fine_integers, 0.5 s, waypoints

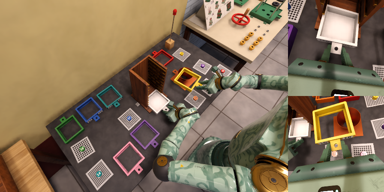R 469 -96 117, 63 10 -77, 15 -99 0, 31. L 520 130 28, 64 -1 -77, -2 -100 0, 31. Base. Camera 351 476 895, 34 -32 -88, -70 -72 -1
46868,-9615,11745,-29015,-2208,-10443,3094,51953,13029,2846,29488,-275,10715,3111,0,0,0

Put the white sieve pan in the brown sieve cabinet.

46886,-9620,11748,-29003,-2208,-10461,1556,60610,13084,2856,29486,-274,10754,4618,-4,-21,-3
